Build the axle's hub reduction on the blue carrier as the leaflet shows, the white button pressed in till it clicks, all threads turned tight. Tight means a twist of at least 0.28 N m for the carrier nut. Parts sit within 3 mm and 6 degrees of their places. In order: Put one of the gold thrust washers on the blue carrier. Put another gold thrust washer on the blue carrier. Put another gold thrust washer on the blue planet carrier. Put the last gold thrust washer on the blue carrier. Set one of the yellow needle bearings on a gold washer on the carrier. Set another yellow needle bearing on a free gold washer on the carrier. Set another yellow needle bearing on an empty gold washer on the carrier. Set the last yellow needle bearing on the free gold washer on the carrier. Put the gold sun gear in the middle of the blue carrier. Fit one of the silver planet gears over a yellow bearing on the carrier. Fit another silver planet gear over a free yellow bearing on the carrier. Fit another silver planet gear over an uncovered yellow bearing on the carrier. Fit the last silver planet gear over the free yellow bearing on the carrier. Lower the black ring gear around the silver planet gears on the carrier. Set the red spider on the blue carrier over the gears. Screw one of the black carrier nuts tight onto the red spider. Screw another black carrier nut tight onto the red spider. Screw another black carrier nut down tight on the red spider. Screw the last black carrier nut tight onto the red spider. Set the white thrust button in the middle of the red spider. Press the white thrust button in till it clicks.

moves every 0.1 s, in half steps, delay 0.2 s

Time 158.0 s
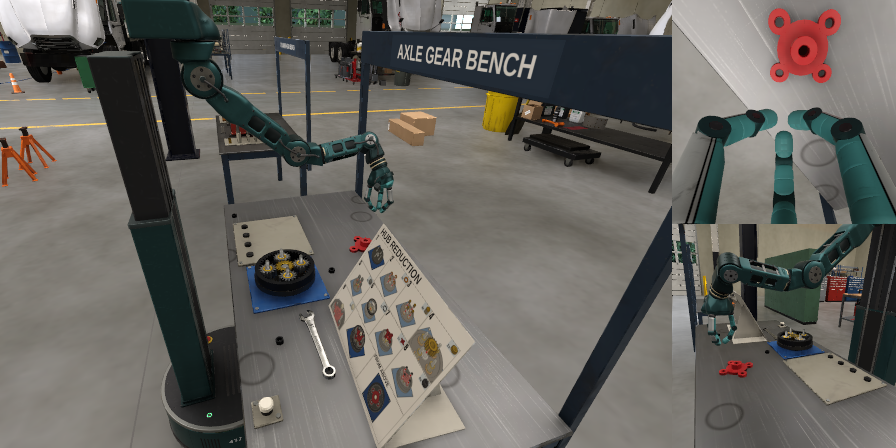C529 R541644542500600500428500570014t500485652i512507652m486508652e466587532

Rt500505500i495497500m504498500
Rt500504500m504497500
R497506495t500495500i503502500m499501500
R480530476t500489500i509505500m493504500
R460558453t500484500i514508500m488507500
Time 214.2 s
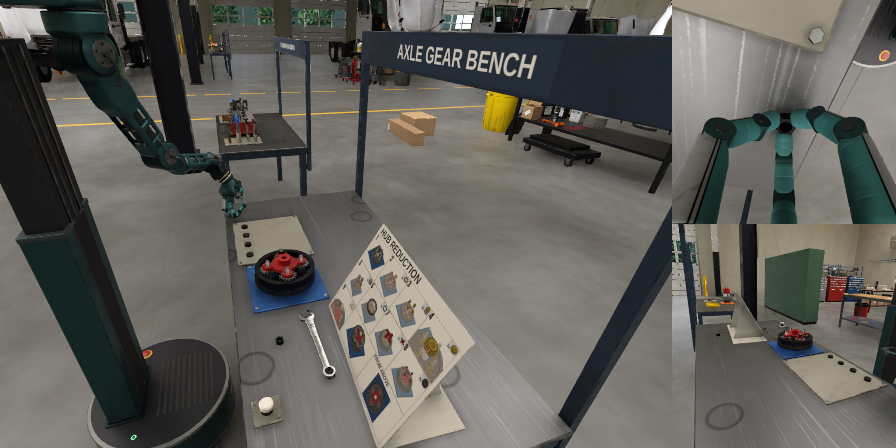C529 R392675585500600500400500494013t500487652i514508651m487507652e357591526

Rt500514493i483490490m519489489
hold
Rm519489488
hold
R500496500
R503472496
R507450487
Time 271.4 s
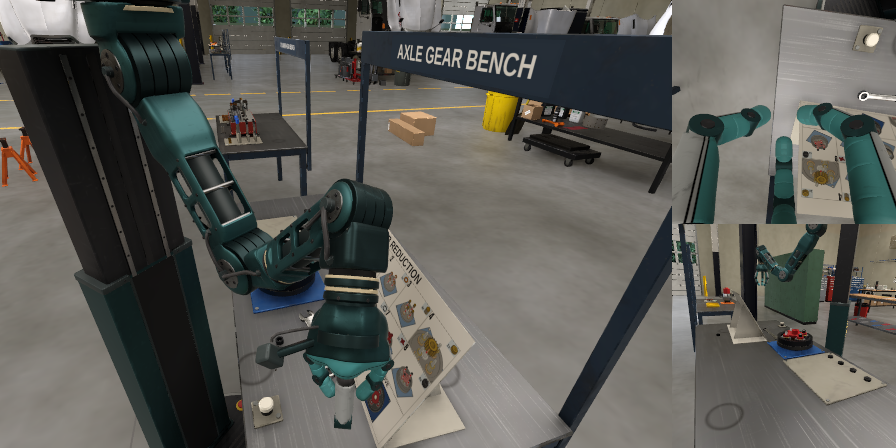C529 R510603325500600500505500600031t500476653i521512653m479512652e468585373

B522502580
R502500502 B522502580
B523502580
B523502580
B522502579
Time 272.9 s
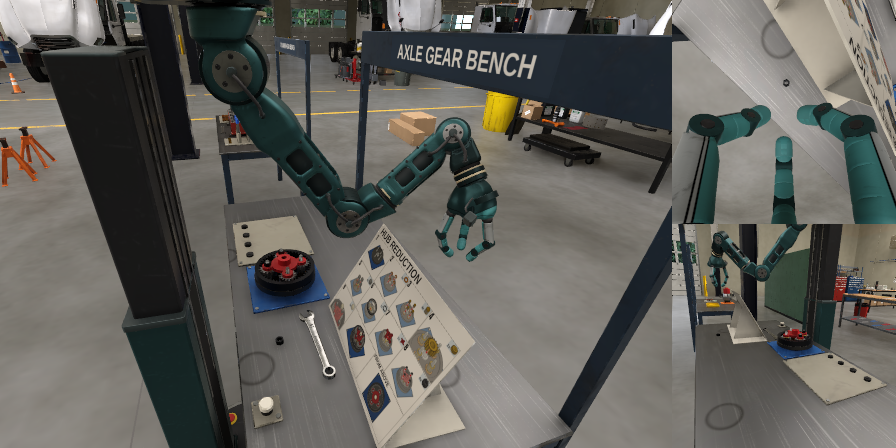C529 R569603412500600500437500577031t500476653i521512653m479512652e506585419

B509501501
B521501499
B528501498
B524500496
hold
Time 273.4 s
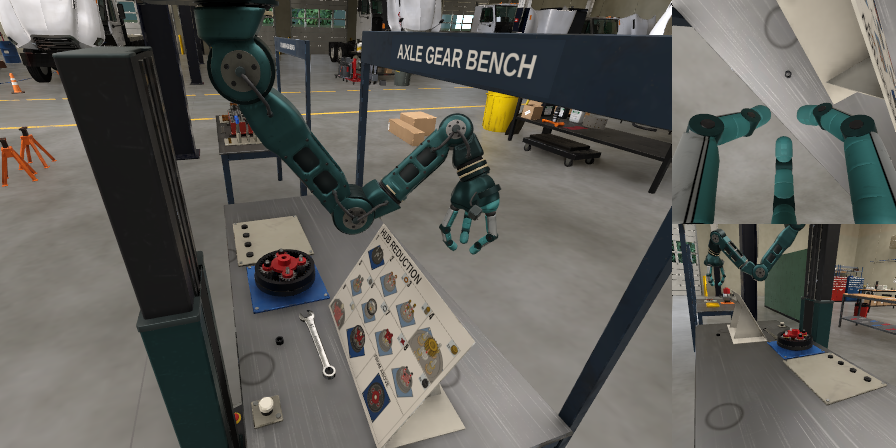C529 R575602416501600500435500576031t500476653i521512653m479512652e513585422

R496498499
hold
hold
hold
hold
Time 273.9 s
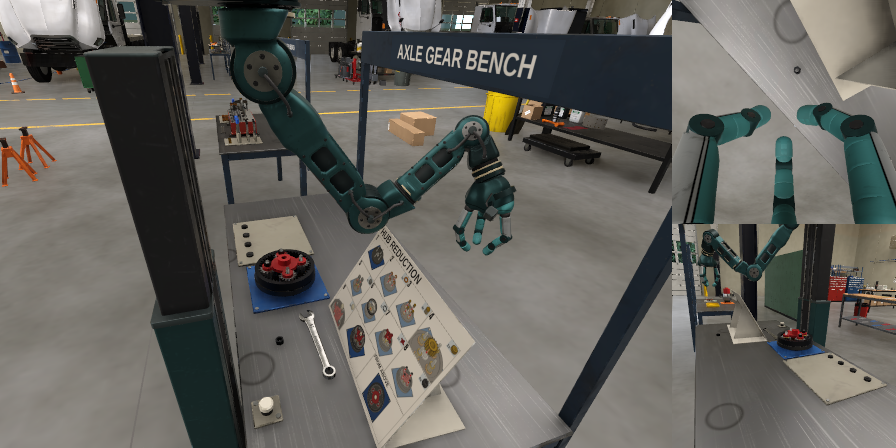C529 R578602415500600500436500577031t500476653i521512653m479512652e516585422

hold
hold
hold
hold
R498534510500518500500
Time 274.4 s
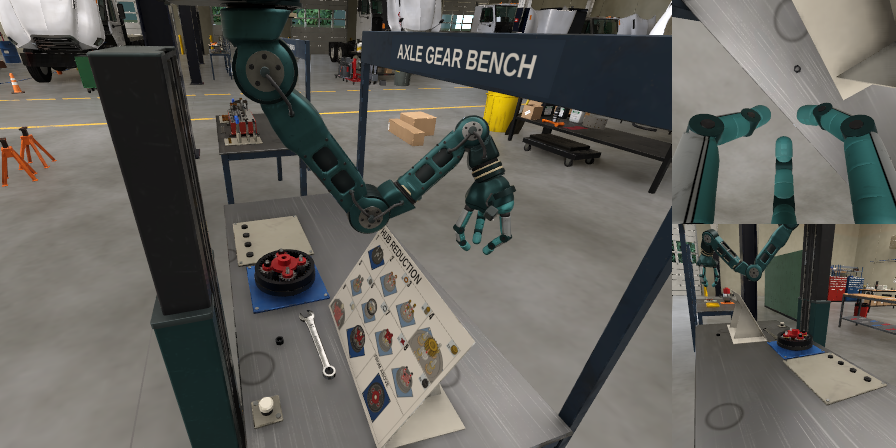C529 R580603416500600500436500577031t500476653i521512653m479512652e516585422

R504574521500538500500
R505592524500546500500
R506590522500546500500
R501586516500546500500
R498582512498548500500
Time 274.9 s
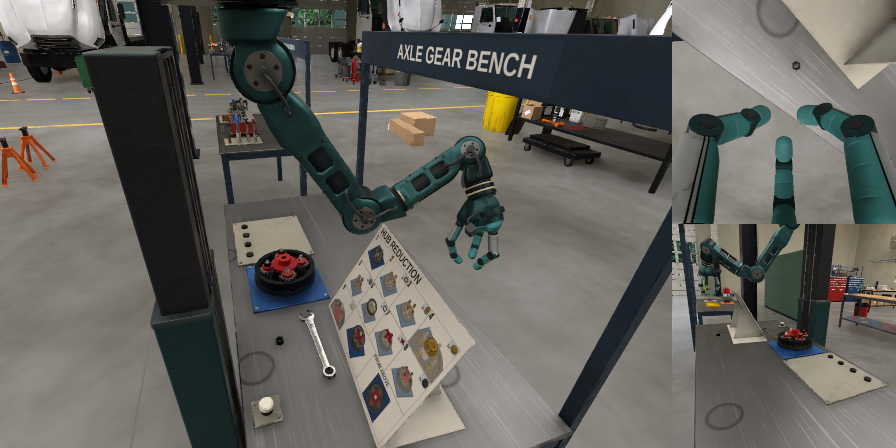C529 R580620420500600500462500593031t500476653i521512653m479512652e513587424

R496576507500550500500
R497574504500552498500
R498574502500552498500
R494572501500552500500
R490562498500552500500
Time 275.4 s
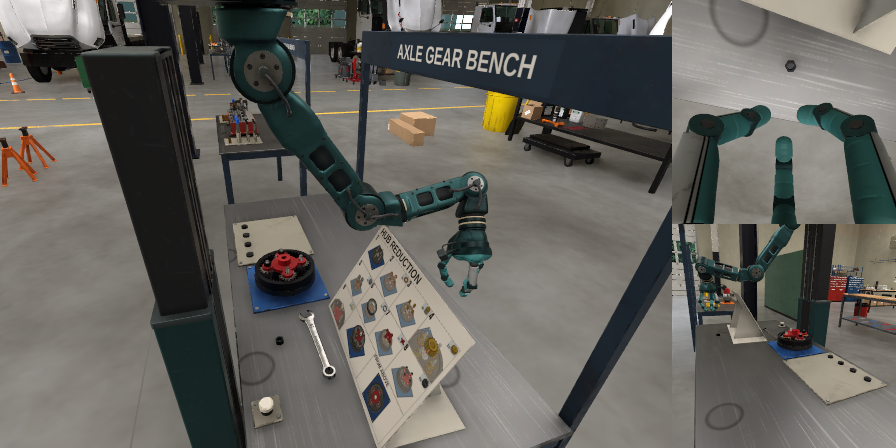C529 R579639422500600500503500600031t500476653i521512653m479512652e515586426

R487554495500550500500
R485548495500548500500
R484544497500548500500
R484540499500548498500
R484542499500548500500
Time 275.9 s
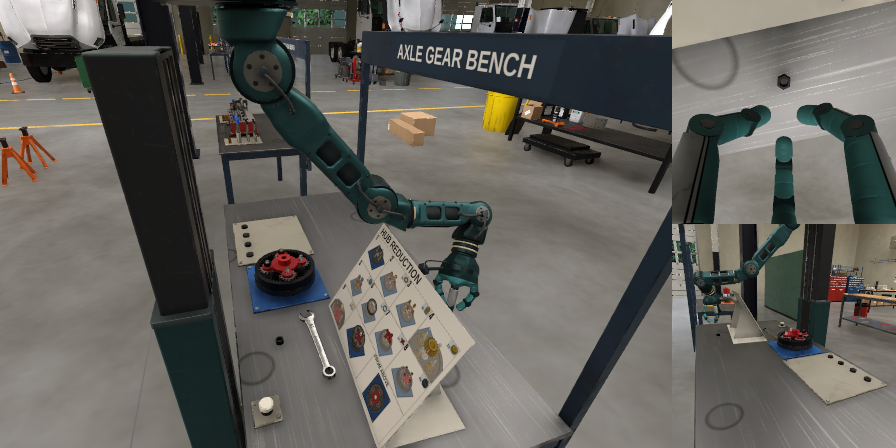C529 R575656421500600500552500586031t500476653i521512653m479512652e522580425

R482542496500548500500
R484538497500544500500
R488524498500528500500
hold
hold
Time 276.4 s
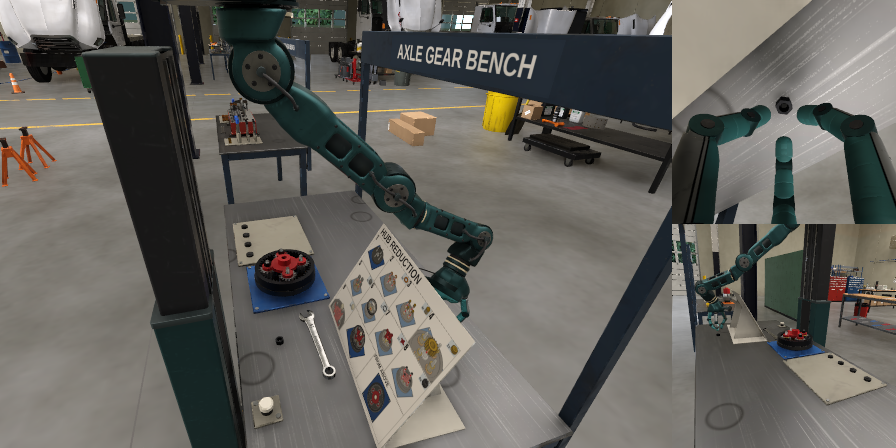C529 R571666421500600500580500560031t500476653i521512653m479512652e530573424

hold
hold
hold
R500510500e498512500
R500526500e498528500
R500540500e502536500
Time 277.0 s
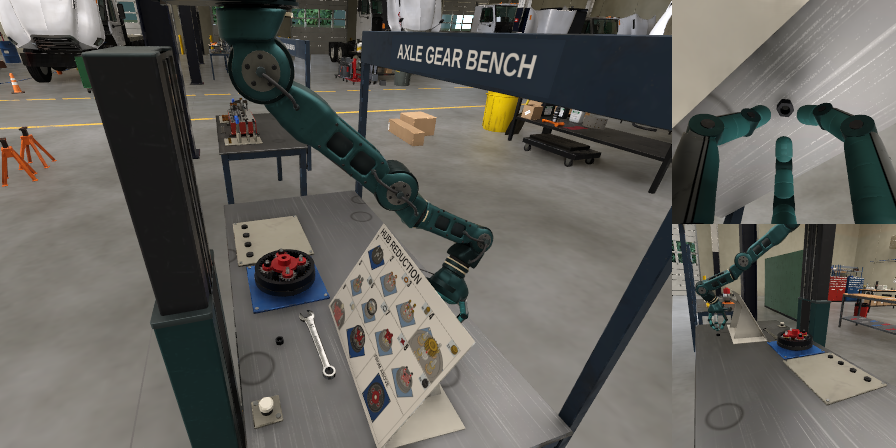C529 R571666421500600500581500559031t500476653i521512653m479512652e531573424

R502540500e500542500
R502530500e498536500
R500514500e498518500
hold
hold
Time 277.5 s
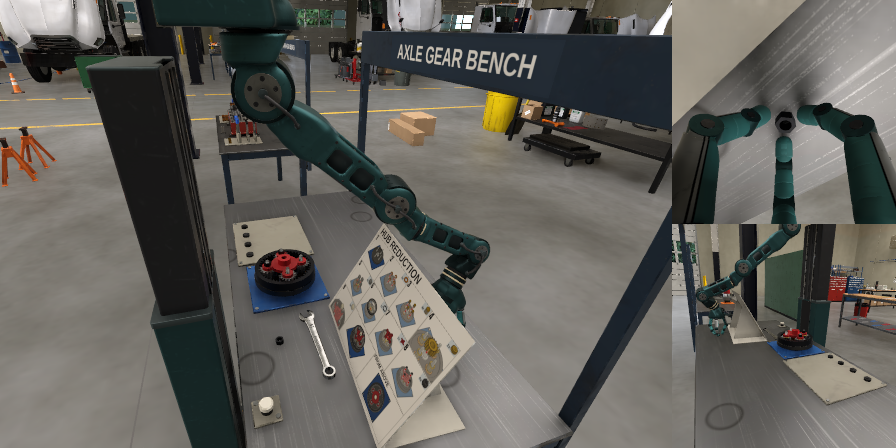C529 R571675421500600500581500559031t500476653i521512653m479512652e531581424

hold
hold
R502502500500498500500
R502504502500496500500t500503500i497498500m502499500
R502502502t500505500i495497500m504498500
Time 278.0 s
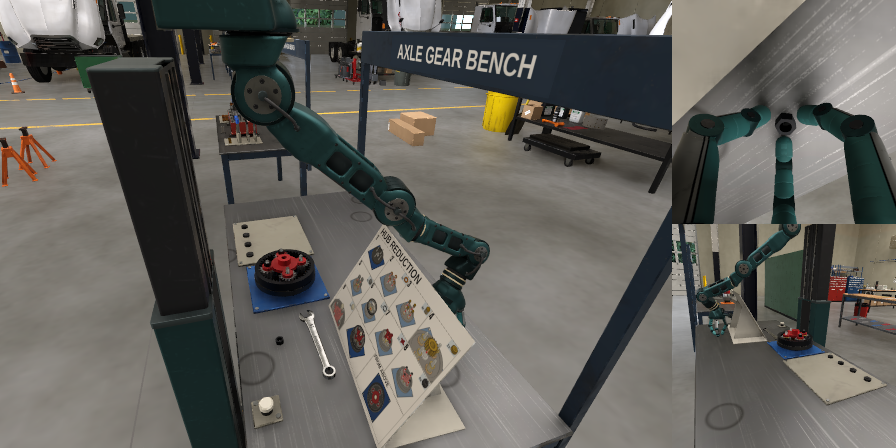C529 R571675421500600500581500559031t500476653i521512653m479512652e531580424

R500502500500498500500t500505500
Rt500505500i495497500m504498500
Rt500505500i495497500m504497500
Rt500505500m504498500
Rt500505500i495497500m504497500
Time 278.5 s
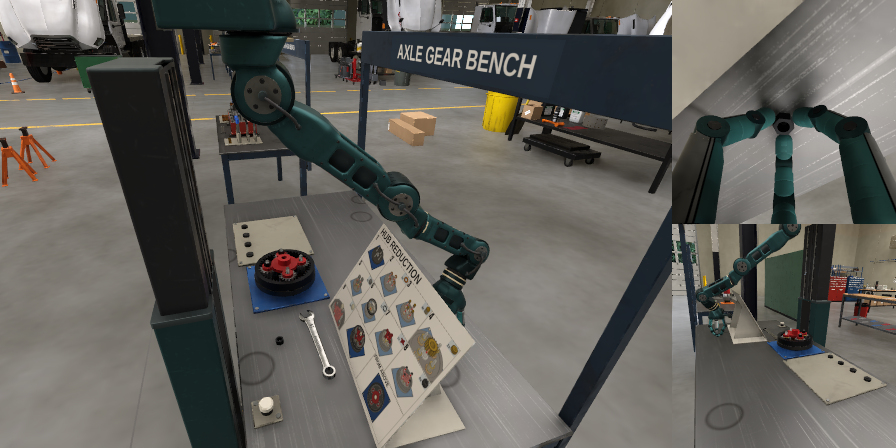C529 R571675421500600500579500561020t500482653i515509653m483510652e533579425

Rt500504498i494497497m505497497
Rt500512493i484491490m515491490
Rt500519488i476486482m524486483
Rt500521488i474485481m526485482
Rm525486483
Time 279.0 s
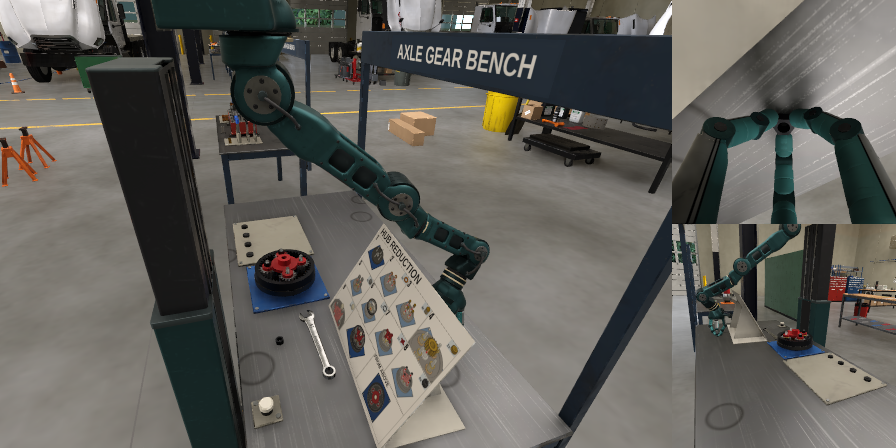C529 R571675421500600500579500561014t500485652i512507652m486508652e533579425

Ri475486482
hold
hold
R500496500e500496500
R500482500e500482500
R500466500e500466500
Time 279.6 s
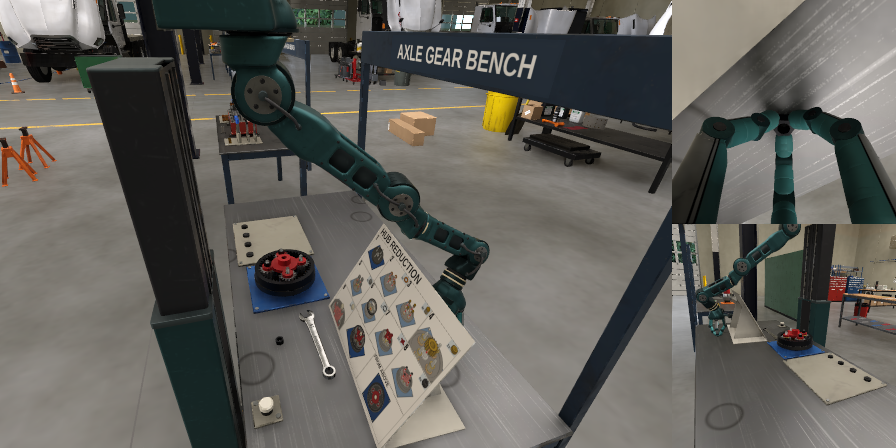C529 R571675421500600500579500561013t500486652i512507652m486508651e533579425

R500458500e500458500
R498462500e500462500
R498476500e500476500
Re500492500
hold
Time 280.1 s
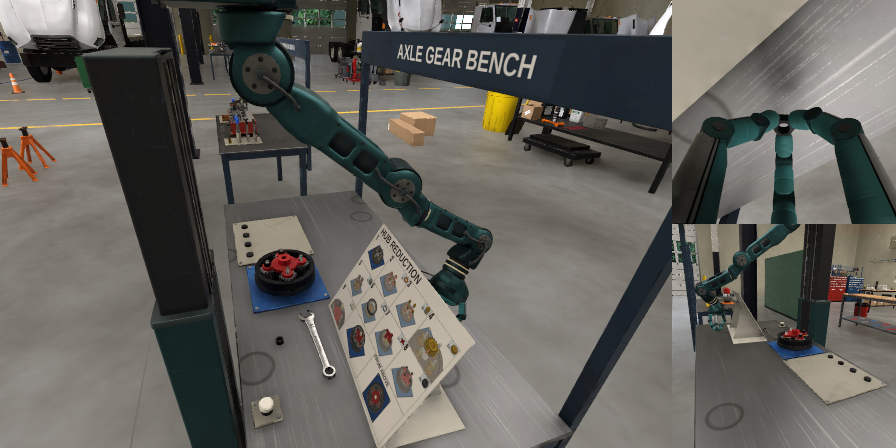C529 R571666421500600500579500561013t500486652i512507652m486508652e533570425

hold
R502500500
hold
R503492505500492500500e483520503
R508480512500476500500e464540507
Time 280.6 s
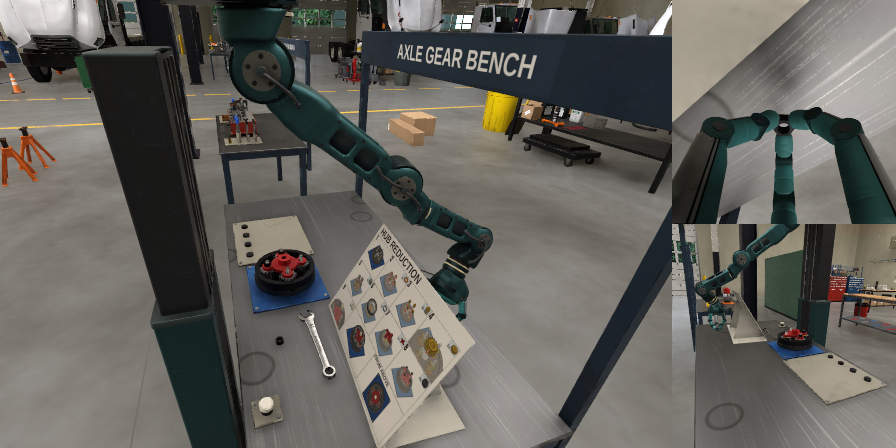C529 R571667421500600500579500561013t500486652i512507652m486508652e533569425

R513472517500464500500e463538511
R513468525500454500500
R511466537500448500500
R502464560500444500500
R491466586500442500500
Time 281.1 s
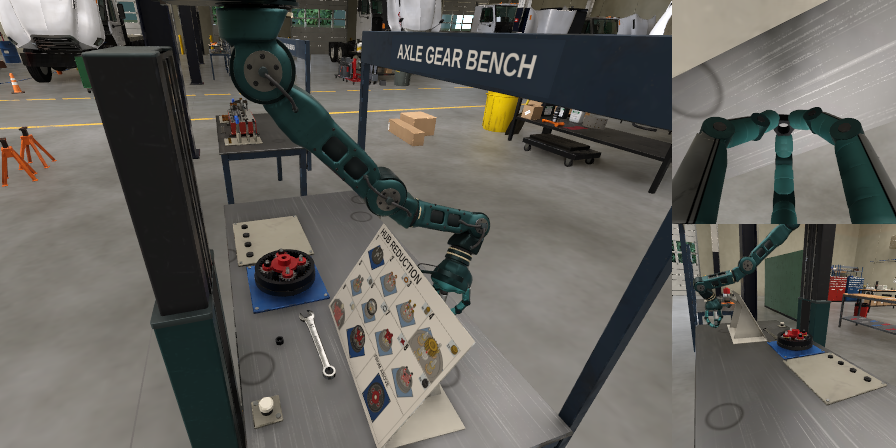C529 R574659427500600500554500584013t500486652i512507652m486508651e524578428

R482470602500440500500
R477472606500442500500
R475474605500444498500
R473476605500442500500
R473480593500442500500
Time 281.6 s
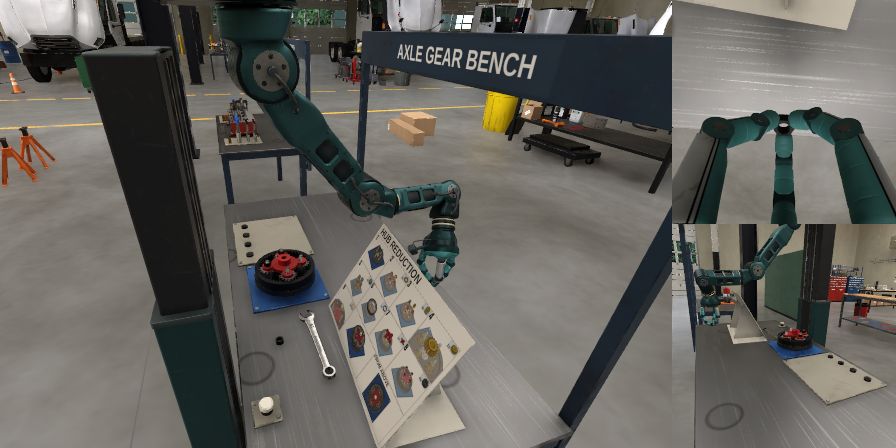C529 R570651453500600500502500600013t500486652i512507652m486508651e513584440

R473484572500442500500
R475492554502442500500
R477494542502442500500
R477498534502442500500
R477498532500444500500
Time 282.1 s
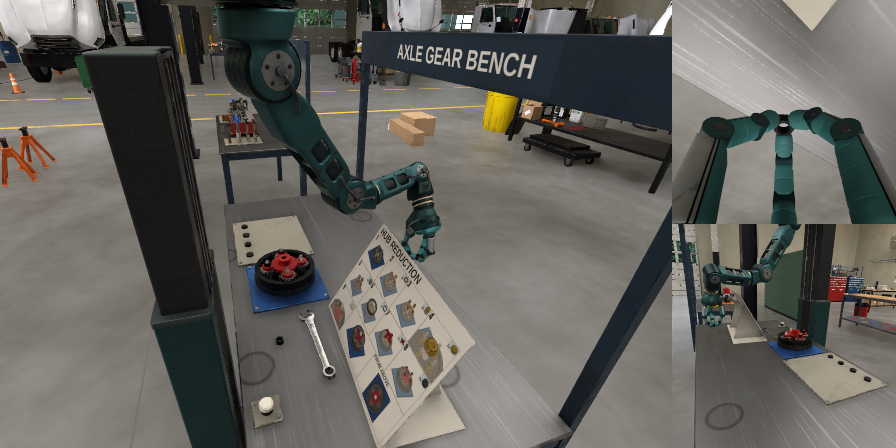C529 R564647471500600500454500589013t500486652i512507652m486508651e505586445

R477498532500444500500
R475500532502442500500
R475500532502442500500
R475498532500442500500
R475498532500442500500
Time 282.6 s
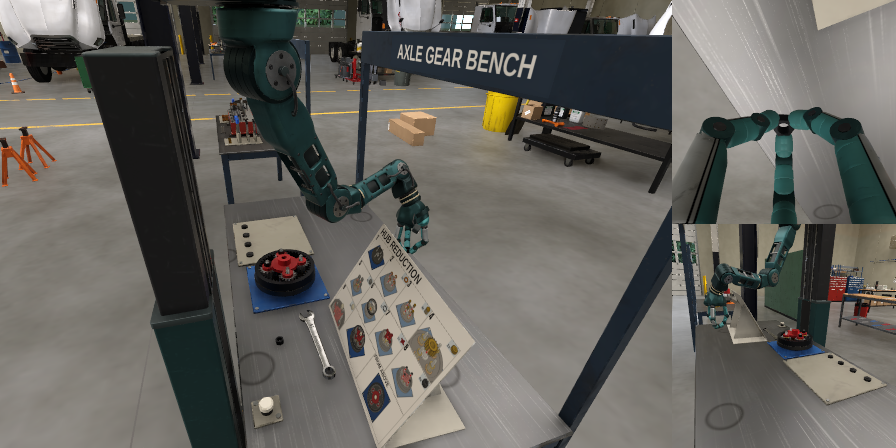C529 R556647480500600500412500548013t500486652i512507652m486508651e494592442

R473500531502442500500
R473500533502442500500
R473500531500442500500
R475498532500442500500
R475500532502442500500
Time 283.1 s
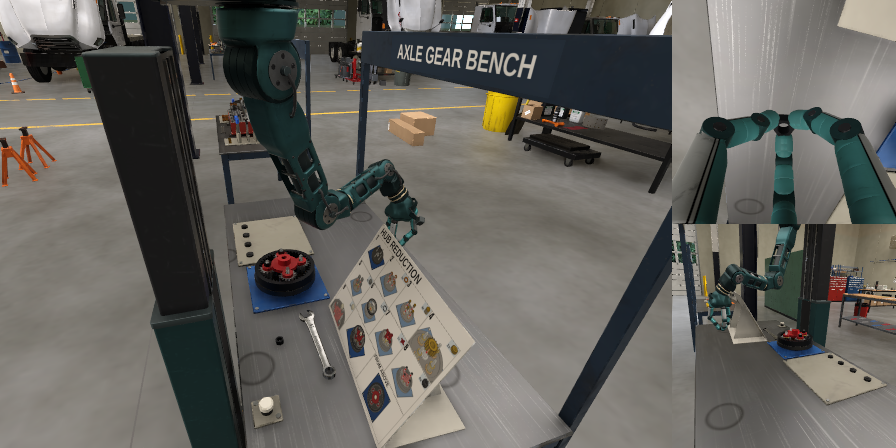C529 R549647489500600499400500495013t500486652i512507652m486508651e488595439

R475498532502444500500
R475498532502444500500
R481500523500458500500
R492500511500480500500
hold
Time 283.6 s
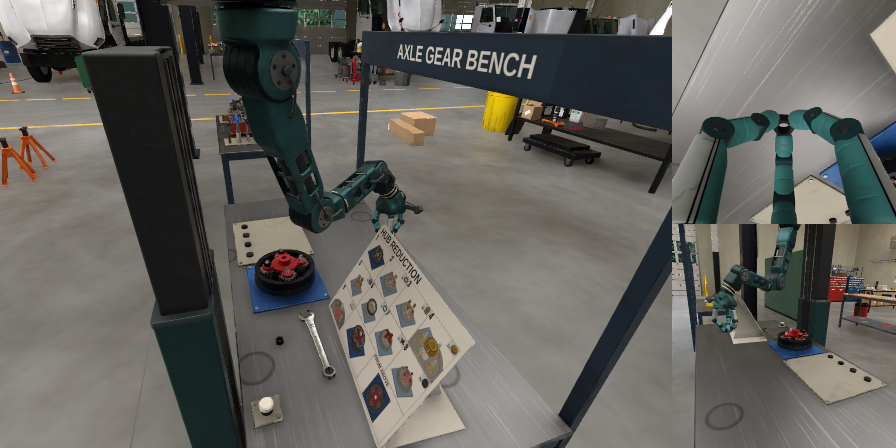C529 R543646497500600500414500448013t500486652i512507652m486508651e486596438

hold
hold
B497500500
B488500500
B475500500
B463500500
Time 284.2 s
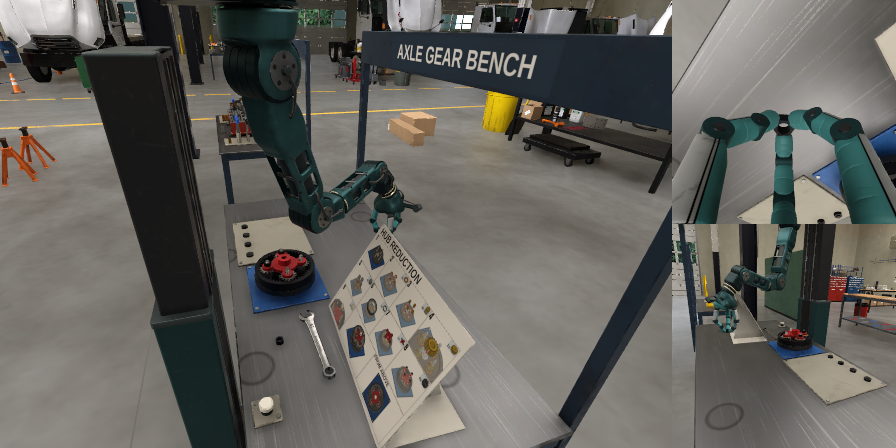C529 R543646498500600500416500446013t500486652i512507652m486508651e486596438

B453500500
B445500500
B439500500
B436500500
B435500499
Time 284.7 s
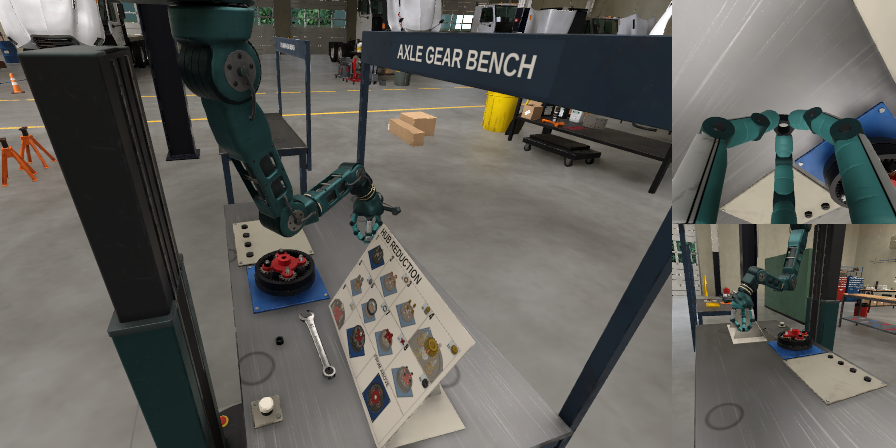C529 R523646492500600500416500447013t500486652i512507652m486508651e466596432

B437500499
B441500499
B448500500
B456500500
B466500500
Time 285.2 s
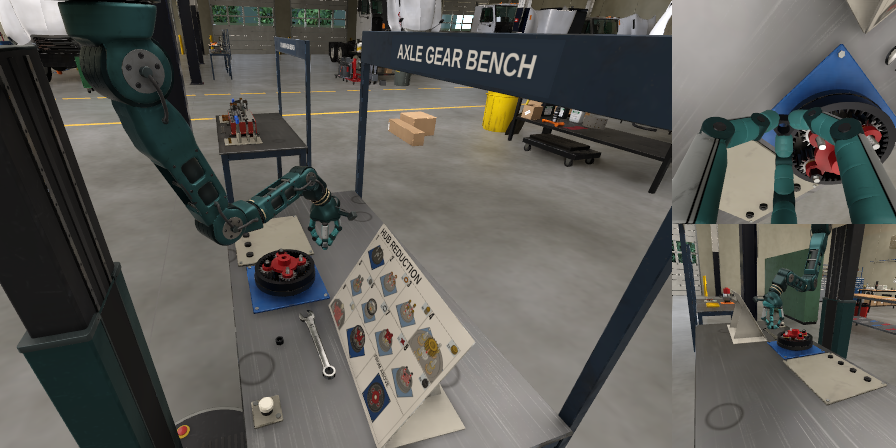C529 R490646482500600500415500447013t500486652i512507652m486508651e433596422

B478500500
hold
hold
hold
hold
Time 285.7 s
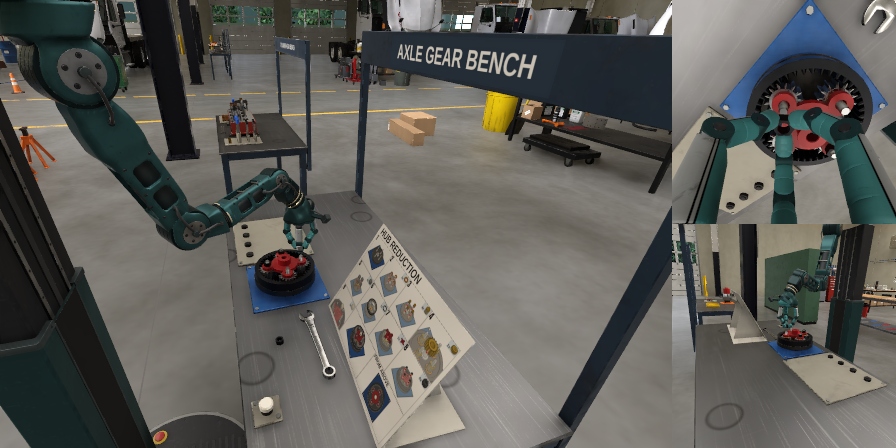C529 R474646477501600500415500447013t500486652i512507652m486508651e418596418

hold
hold
hold
hold
hold
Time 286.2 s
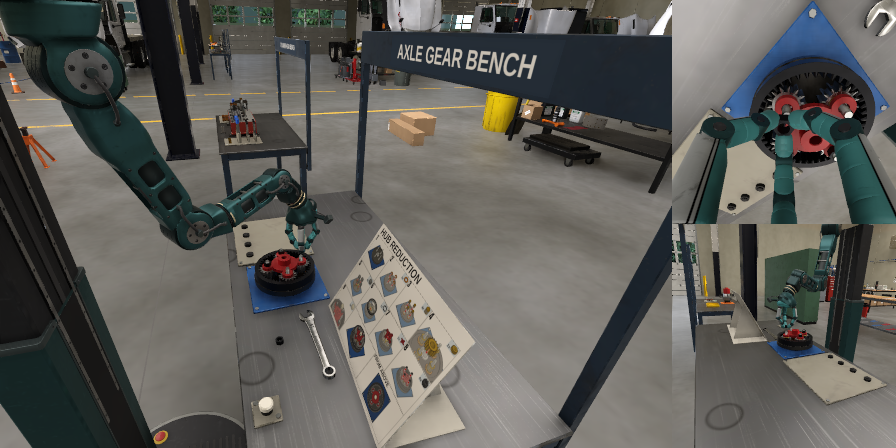C529 R475646478500600500415500447013t500486652i512507652m486508651e418596418

R500516500500486500500
R496528499500474500500
R496522497500480500500
R498506500
hold
